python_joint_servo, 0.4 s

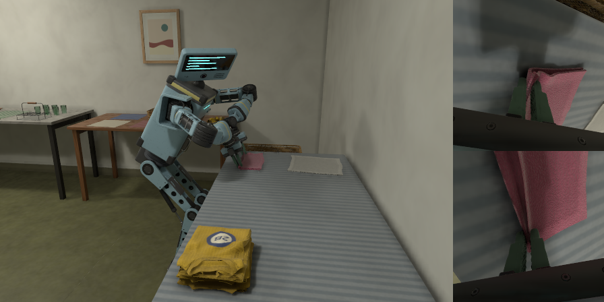R joints 107 56 -102 143 42 -83 2, 395 -208 801, 42 0 -91, 91 1 42, 8. L joints 129 9 -119 126 -122 75 36, 394 26 800, 43 0 -90, 90 1 43, 8. Torso joints 365. Base. Camera 603 -1878 1388, -16 94 -29, 99 16 -1
right.servo_j([1.868, 0.972, -1.783, 2.492, 0.733, -1.448, 0.042])
right.gripper.move(0.008)
left.servo_j([2.259, 0.161, -2.083, 2.206, -2.137, 1.317, 0.627])
left.gripper.move(0.008)
torso.move(0.365)
base.move(0.000, 0.000, 0.000)

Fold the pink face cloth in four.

right.servo_j([1.884, 0.972, -1.765, 2.482, 0.820, -1.447, 0.018])
right.gripper.move(0.025)
left.servo_j([2.263, 0.178, -2.060, 2.195, -2.064, 1.290, 0.575])
left.gripper.move(0.022)
